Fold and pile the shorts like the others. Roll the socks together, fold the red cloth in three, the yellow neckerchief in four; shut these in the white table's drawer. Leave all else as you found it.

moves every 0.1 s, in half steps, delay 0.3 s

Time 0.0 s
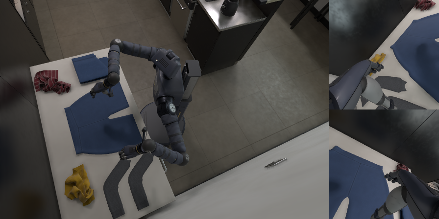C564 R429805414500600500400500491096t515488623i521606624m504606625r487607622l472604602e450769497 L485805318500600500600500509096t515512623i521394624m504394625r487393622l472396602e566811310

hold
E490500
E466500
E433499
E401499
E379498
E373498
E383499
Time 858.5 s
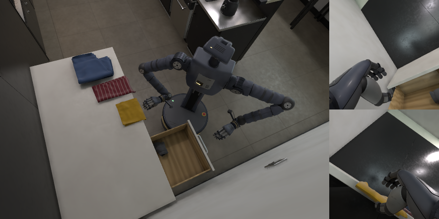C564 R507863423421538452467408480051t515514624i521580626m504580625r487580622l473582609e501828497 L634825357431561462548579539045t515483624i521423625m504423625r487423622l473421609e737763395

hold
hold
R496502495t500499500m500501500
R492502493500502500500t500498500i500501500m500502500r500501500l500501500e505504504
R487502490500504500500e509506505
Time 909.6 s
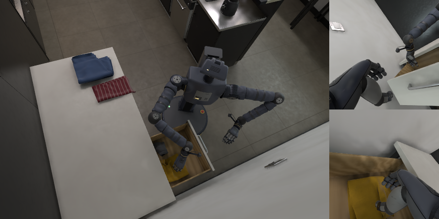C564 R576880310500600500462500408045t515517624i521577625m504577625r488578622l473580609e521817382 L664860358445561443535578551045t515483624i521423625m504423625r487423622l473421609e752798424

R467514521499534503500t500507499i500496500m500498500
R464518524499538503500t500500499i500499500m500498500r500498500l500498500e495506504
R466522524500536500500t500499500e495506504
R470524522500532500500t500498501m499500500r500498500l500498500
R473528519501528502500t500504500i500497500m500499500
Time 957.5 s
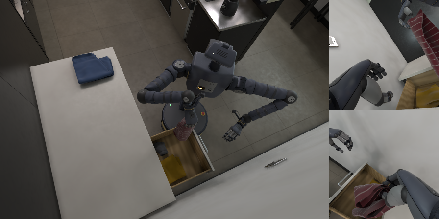C564 R577785364498600505543505410000t520543623i521558626m504549626r488547621l472549609e502778403 L651826354438561451541578547045t515483624i521423625m504423625r487423622l473421609e747763408

R501506506500484500500
R501508506500484500500
R502506508500484500500
R502506508500482500500
R501506506500482500500
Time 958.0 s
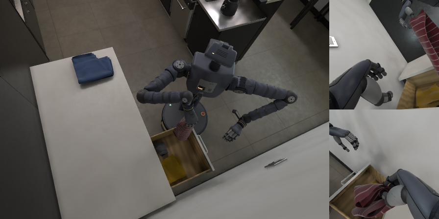C564 R577786365498600504552505415000t520543623i521558626m504549626r488547621l472549609e501780404 L651826354438561451541578547045t515483624i521423625m504423625r487423622l473421609e747763408

R501506506500484500500
R501506506500484500500
R502508508500482500500
R502508508500482500500
R502506508500484500500
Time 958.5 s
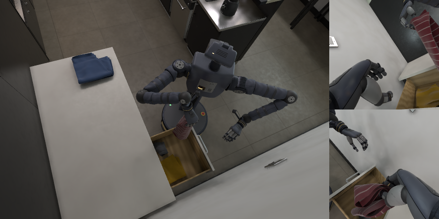C564 R577788367497600504565505424000t520543623i521558626m504549626r488547621l472549609e500783405 L651826354438561451541578547045t515483624i521423625m504423625r487423622l473421609e747763408

R502506508502484499500
R501506506502482499500
R501506506500482500500
R501506506500484500500
R502508508500484500500
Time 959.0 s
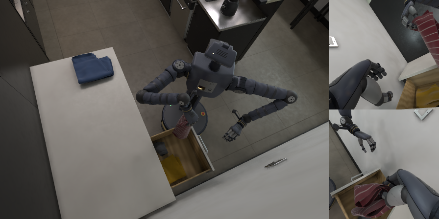C564 R578791369496600504577505436000t520543623i521558626m504549626r488547621l472549609e500786406 L651826354438561451541579547045t515483624i521423625m504423625r487423622l473421609e747763408

R502508508500484500500
R502506508500484500500
R502506508500482500500
R501506506500482500500
R501506506500486500500
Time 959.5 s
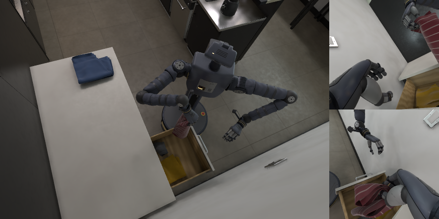C564 R578792371496600503585505448000t520543623i521558626m504549626r488547621l472549609e500788406 L651826354438561451541578547045t515483624i521423625m504423625r487423622l473421609e747763408

R501504506500488500500
R500504504500492500500
R501502502500494500500
hold
hold
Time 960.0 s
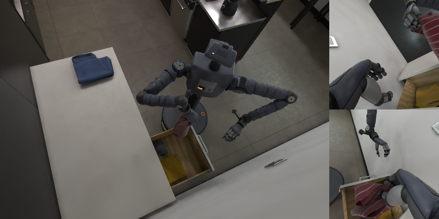C564 R579794372495600502592505460000t520543623i521558626m504549626r488547621l472549609e500790406 L651826354438561451541578547045t515483624i521423625m504423625r487423622l473421609e747763408

hold
hold
hold
hold
hold
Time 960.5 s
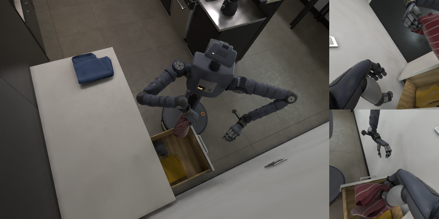C564 R579794373495600502593505463000t520543623i521558626m504549626r488547621l472549609e500790406 L651826354438561451541578547045t515483624i521423625m504423625r487423622l473421609e747763408

hold
hold
R498500501
R498506501e498504501 L500506500e500506500
R500518500e498516501 L500518500e500520500
R500532500e500532500 L500532500e500534500
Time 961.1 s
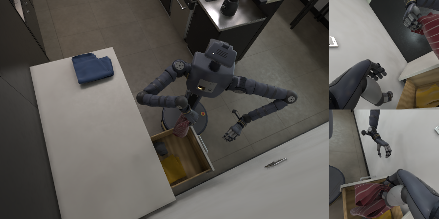C564 R579794373495600502593505463000t520543623i521558626m504549626r488547621l472549609e500790406 L651826354438561451541578547045t515483624i521423625m504423625r487423622l473421609e747763408

R500546500e499542503 L500546500e501548502
R500556500e497550504 L500556500e504560503
R500550500e500548500 L500550500e501552502
R500544500e502546499 L500544500e500544500
R500540500e502542499 L498540501e499540498
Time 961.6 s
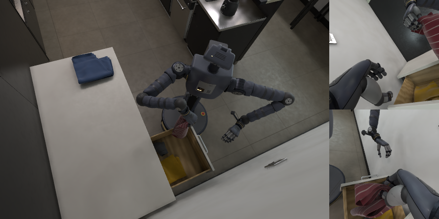C564 R579803373495600502593505463000t520543623i521558626m504549626r488547621l472549609e500796407 L651834354438561451541579547045t515483624i521423625m504423625r487423622l473421609e747771408

R500538500e500538500 L498538501e499538498
R500538500e500538500 L500536500e500536500
R500538500e500538500 L500538500e500536500
R501538502e500540500 L500540500e500538500
R500538500e500540500 L500540500e500540500
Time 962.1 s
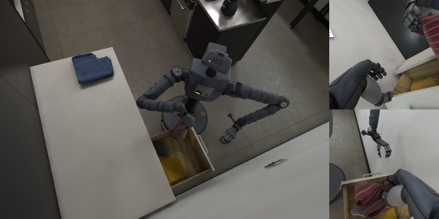C564 R579814373495600502593505463000t520543623i521558626m504549626r488547621l472549609e500808407 L650846354438561451541579547045t515483624i521423625m504423625r487423622l473421609e747783408

R500536500e500538500 L501536502e501536502
R498532501e500534500 L501532502e500532500
R499524503e501526497 L500524500e497520499
R500512500e502516495 Le496508497
hold
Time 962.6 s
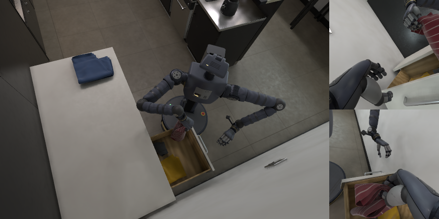C564 R579824373495600502593505463000t520543623i521558626m504549626r488547621l472549609e500819407 L651856354438561451541578547045t515483624i521423625m504423625r487423622l473421609e747794408

hold
hold
hold
hold
hold
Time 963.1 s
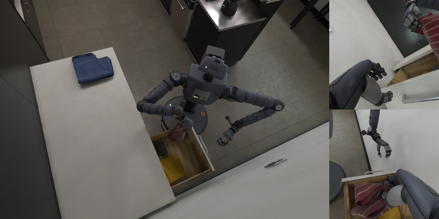C564 R579827373495600502593505463000t520543623i521558626m504549626r488547621l472549609e500823406 L651858354438561451541579547045t515483624i521423625m504423625r487423622l473421609e747796408

hold
R500500504500498500500
R502500508500496500500
R504502512500494500500
R505504513500492500500
R505504518500490500500
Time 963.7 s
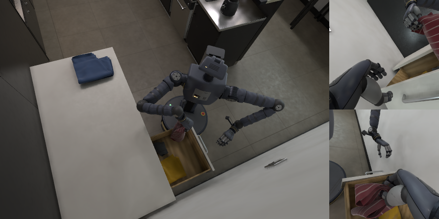C564 R579827373495600502593505464000t520543623i521558626m504549626r488547621l472549609e500823407 L651858354438561451541578547045t515483624i521423625m504423625r487423622l473421609e747796408

R506504520500488500500
R505504522500486500500
R505504522500486500500
R506504520500488500500
R507504517502490499500
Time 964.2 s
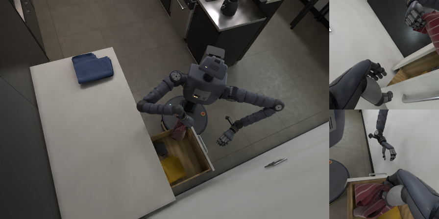C564 R580828378495600501596505473000t520543623i521559626m504549626r488547621l472549609e500824407 L651858354438561451541578547045t515483624i521423625m504423625r487423622l473421609e747796408

R504502512
R502500508500496500500
R500500504
R501502502
R502506499
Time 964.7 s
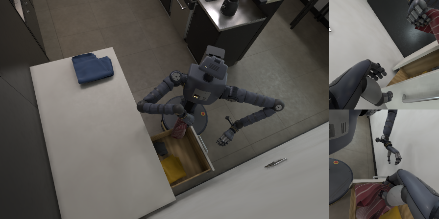C564 R581829382495600501598505480000t520543623i521559626m504549626r488547621l472549609e500825407 L651858354438561451541578547045t515483624i521423625m504423625r487423622l473421609e747796408

R501510497
R502518495
R502524492
R504528486
R504528482
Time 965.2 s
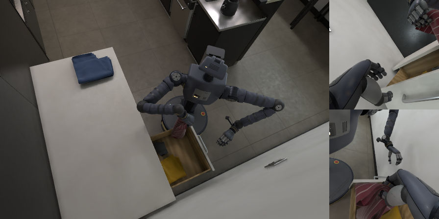C564 R582831381495600501598505481000t520543623i521559626m504549626r488547621l472549609e500826407 L651858354438561451541579547045t515483624i521423625m504423625r487423622l473421609e747796408

R507528478
R509528475500502500500
R510526472499504503500
R510524472499506503500
R511524469
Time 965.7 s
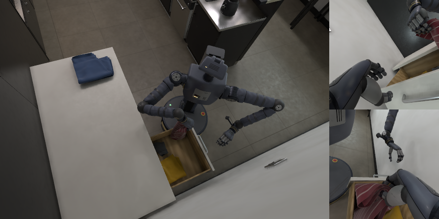C564 R583838376495600501598505480000t520543623i521559626m504548626r488547621l472549609e502831407 L651858354438561451541578547045t515483624i521423625m504423625r487423622l473421609e747796408

R511524469500506500500
R511524469501506502500
R511522469501506502500
R511522469498506501500
R511522469498506501500
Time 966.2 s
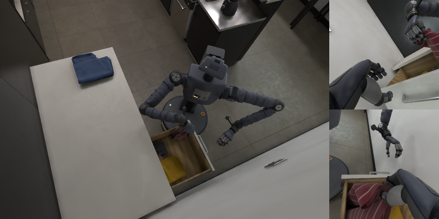C564 R586844369494600502597506476000t520543623i521559626m504548626r488547621l472549609e505833405 L651858354438561451541578547045t515483624i521423625m504423625r487423622l473421609e747796408

R509524470500504500500
R509524470500504500500
R509524470500506500500
R510524472498506501500
R512524471498506501500
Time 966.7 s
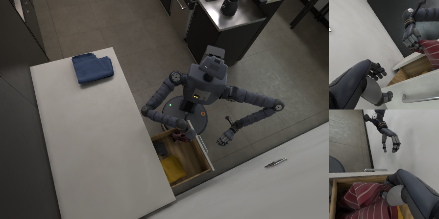C564 R588851361493600503596507471000t520543623i521559626m504548626r488547621l472549609e508835403 L651858354438561451541578547045t515483624i521423625m504423625r487423622l473421609e747796408

R511522469500508500500
R509522470501508502500
R509524470501506502500
R510524472498506501500
R510524472498508501500
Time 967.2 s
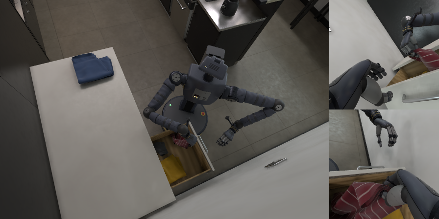C564 R591857353493600503593508465000t520543623i521559626m504548626r488547621l472549609e512837400 L651858354438561451541578547045t515483624i521423625m504423625r487423622l473421609e747796408

R510524472500508500500
R510526472500506500500
R507526471500506500500
R508524473500508500500
R508524473498508501500
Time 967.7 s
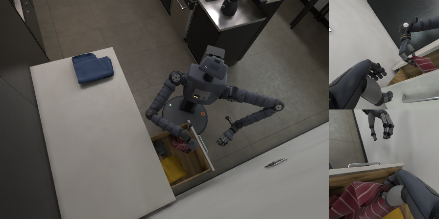C564 R594864344492600504591509459000t520544623i521559626m504548626r488547621l472549609e518840398 L651858354438561451541578547045t515483624i521423625m504423625r487423622l473421609e747796408

R510526472498508501500
R510528472500508500500
R508526473500508500500
R508526473501508502500
R509526475501508502500
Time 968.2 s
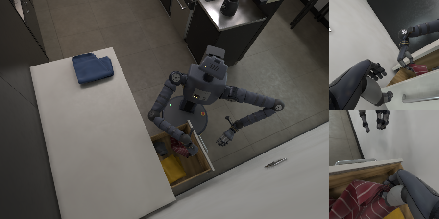C564 R596871338492600504588509453000t520544623i521559626m504548626r488547621l472549609e522841396 L651858354438561451541578547045t515483624i521423625m504423625r487423622l473421609e747796408

R508524477498506501500
R506520481498506501500
R504514486
R504510491500504500500
hold
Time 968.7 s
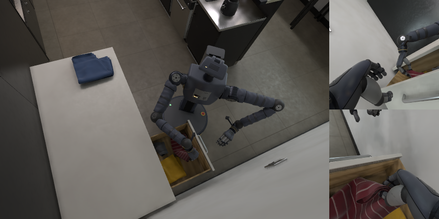C564 R599878331491599506584511447000t520544623i521559626m504548626r488547621l472549609e527843394 L651858354438561451541578547045t515483624i521423625m504423625r487423622l473421609e747796408

hold
hold
hold
hold
hold
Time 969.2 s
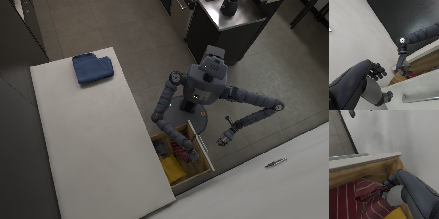C564 R599880329491599506583511446000t520544623i521559626m504548626r488547621l472549609e528844394 L651858354438561451541578547045t515483624i521423625m504423625r487423622l473421609e747796408

hold
hold
hold
hold
hold
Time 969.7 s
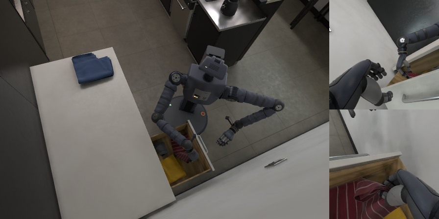C564 R599879329491599506583511446000t520544623i521559626m504548626r488547621l472549609e528844394 L651858354438561451541579547045t515483624i521423625m504423625r487423622l473421609e747796408

R501502497500502500500
R501506493500506500500
R502510492500508500500
R503512489501512502500
R506514486501514502500
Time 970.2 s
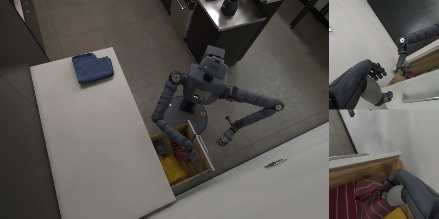C564 R599880329491599506583511445000t520544623i521559626m504548626r488547621l472549609e529844394 L651858354438561451541579547045t515483624i521423625m504423625r487423622l473421609e747796408

R507516483500516500500
R505518484500518500500
R505518484501518502500
R507518483501518502500
R507518483501518502500
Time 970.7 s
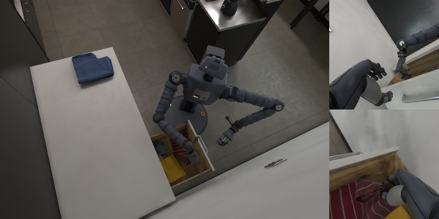C564 R600884325491599508575512435000t520544623i521559626m504548626r488547621l472549609e531845393 L651858354438561451541579547045t515483624i521423625m504423625r487423622l473421609e747796408

R505518484501518502500
R505518484500518500500
R505518484500518500500
R505518484500518500500
R505518484501518502500
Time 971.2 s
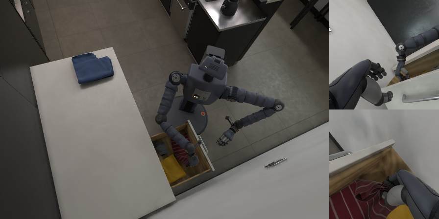C564 R602889321491599510563513424000t520544623i521559626m504548626r488547621l472549609e536846392 L651858354438561451541578547045t515483624i521423625m504423625r487423622l473421609e747796408

R504518486501518502500
R506518486500518500500
R503518485500518500500
R504518486500518500500e517496493
R506516486500518500500e517496493
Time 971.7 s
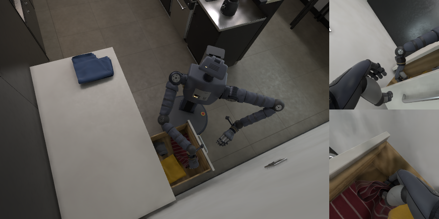C564 R603893317493599513550514414000t520544622i521559626m504548626r488547621l472549609e541847391 L651858354438561451541578547045t515483624i521423625m504423625r487423622l473421609e747796408

R506516486500518500500
R504518486501518502500
R504518486501518502500
R504516486500518500500e518494495
R503514489500516500500e512490493
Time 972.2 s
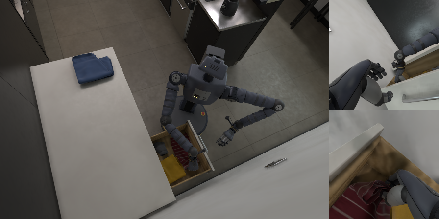C564 R605899313495599515533515407000t520544622i521559626m504548626r488547621l472549609e547847389 L651858354438561451541578547045t515483624i521423625m504423625r487423622l473421609e747796408

R502512490500514500500e510488493
R503510494500510500500e508490494
R502504495500506500500e504490495
R501502497
R500502500500502500500
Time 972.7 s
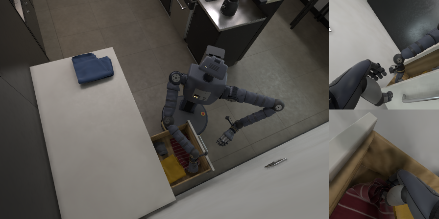C564 R606903310497599516520516403000t520544622i521559626m504548626r488547621l472549609e551845388 L651858354438561451541578547045t515483624i521423625m504423625r487423622l473421609e747796408

hold
hold
hold
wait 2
Rt501535479e494490497
Rt499527486i499480492m501492494r500502500l500502500
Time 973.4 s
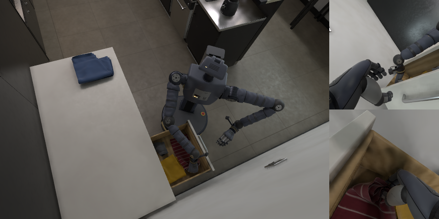C564 R606903310497599516519516403000t520544622i521559626m504548626r488547621l472549609e551844387 L651858354438561451541579547045t515483624i521423625m504423625r487423622l473421609e747796408

R497498499498500501500t496508497i499490497m500502498r500507500l499506500e494488497
R500498500497500499500t494493501i499499499m499510499r500511501l500510500e492490498
Rt493491502r500509500l500508500e494490497
Rt494487502i500502499m499511500r500508500l501507500
Rt498492501m500506500l501505500
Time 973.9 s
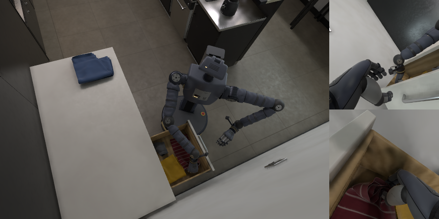C564 R606903309497599515519515403000t521544623i522559626m505551625r488551621l472553609e550843387 L651858354438561451541579547045t515483624i521423625m504423625r487423622l473421609e747796408

R500498500497500499500t500495500i500505500m500504500r500505500l500506500
Rt501497500m500502500r500504500l500505500
Rt501497500i500504500m500503500r500505500l500505500
R500500500498500501500t500496500i500504500m500504500r500504500l500504500
R502496499r500503500l500503500
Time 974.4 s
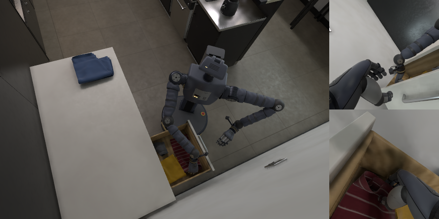C564 R606903309498599513519513403017t515531624i521563625m504563625r487563621l472565609e549842387 L651858354438561451541579547045t515483624i521423625m504423625r487423622l473421609e747796408

R503488501497498499500t500496500i500504500m500503500r500503500l500503500
R504472498
R504458498497496499500t500497500m500503500r500503500l500503500
R504454498497494499500
R503456501497494499500i500501500
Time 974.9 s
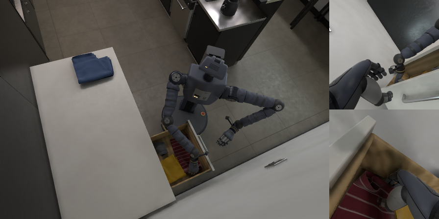C564 R607900309498599511520512403028t515526624i521568625m504568625r487568621l473570609e548841386 L651858354438561451541578547045t515483624i521423625m504423625r487423622l473421609e747796408

R499458503497494499500
R497458504496492497500t500499500i500501500r500501500l500501500
R494460506495492498500e472482499
R491462509495492498500i500501500m500501500l500501500
R489462513495492498500
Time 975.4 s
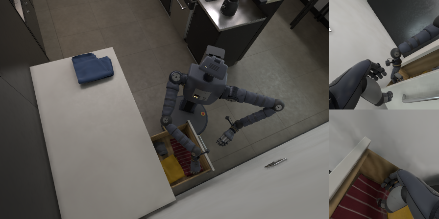C564 R607889309498600509525509404031t515524624i521570625m504570625r487570621l472572609e545837385 L651858354438561451541579547045t515483624i521423625m504423625r487423622l473421609e747796408

R489462513495492498500t500499500r500501500l500501500
R488466511495492498500
R488472511495492498500
R491480509496494497500
R492486506497496499500
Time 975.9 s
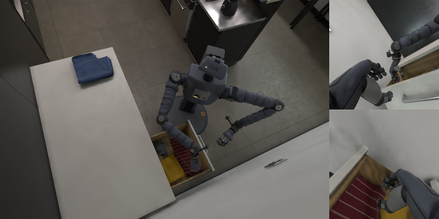C564 R604878312499600502533503406033t515523624i521571625m504571625r487572622l472574609e536834386 L651858354438561451541579547045t515483624i521423625m504423625r487423622l473421609e747796408

R497492504
hold
hold
hold
R495492507500498500500
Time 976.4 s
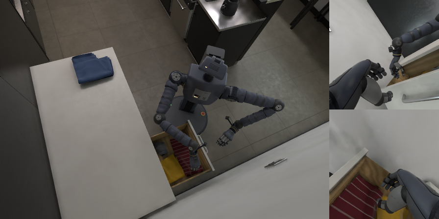C564 R603875313500600500536500407033t514523624i521571625m504571625r487572622l472574609e532833387 L651858354438561451541579547045t515483624i521423625m504423625r487423622l473421609e747796408

R490484515500496500500
R485472522500494500500
R482464530502492499500
R475456538503490501500
R471450543503488501500
R466448547503486501500e450472520
